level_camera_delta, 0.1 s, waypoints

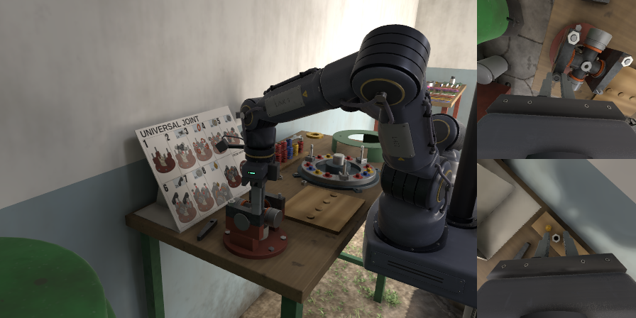R 2 480 1377, -51 85 -13, -25 0 97, 26. L 48 394 772, 0 100 0, 33 0 94, 16. Base. Camera 1375, 0 34 94, 100 -1 0

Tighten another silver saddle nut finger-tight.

R501500500 L500499500500537500493 B500500500
